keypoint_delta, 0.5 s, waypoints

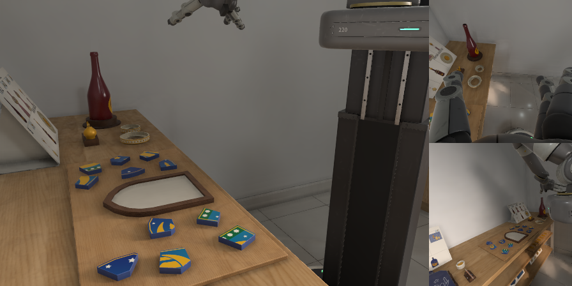R -37 -28 1130, -38 50 78, 90 0 44, 152, tips 0 -93 176, 30 124 158, 0 90 178, -30 124 158. Camera 387, 0 31 95, 100 1 0

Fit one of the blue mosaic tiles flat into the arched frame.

R490516491515508495467492498t500515500i500501499m500484500r500501499
